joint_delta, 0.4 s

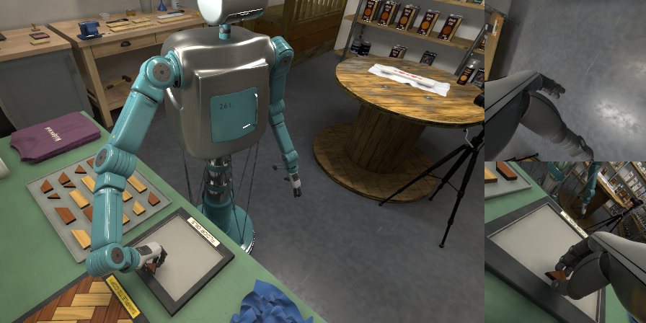R joints 30 43 -16 50 78 -98 -123, 373 -442 851, -1 0 -100, -26 97 0, 15, tips 15 31 124, 24 60 125, 6 61 125. L joints -15 14 0 55 1 -20 -1, 152 391 575, -34 24 -91, -94 -1 34, 96, tips 15 12 123, 21 -106 124, 4 -106 125. Torso joints 415. Base. Camera 850 -471 1680, -61 44 -66, 54 84 7

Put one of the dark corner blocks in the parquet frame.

R435511494625453569572486t500506499i500497499m500497499
